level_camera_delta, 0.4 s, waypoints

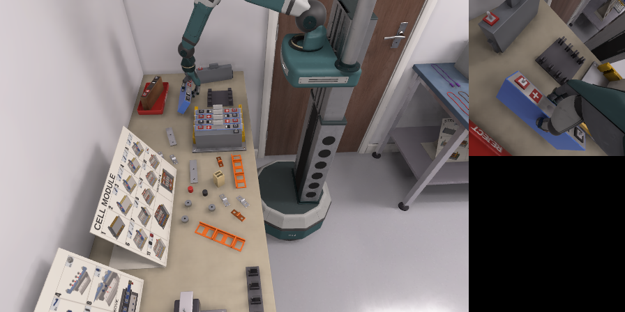R -261 863 1247, -60 80 -3, 80 60 4, 28, tips 15 34 124, 21 77 125, 4 77 125. Base. Camera 936, -1 74 67, 100 1 0

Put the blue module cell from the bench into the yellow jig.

R505452501500500500485t502522491i499481496m500489497 B500500500
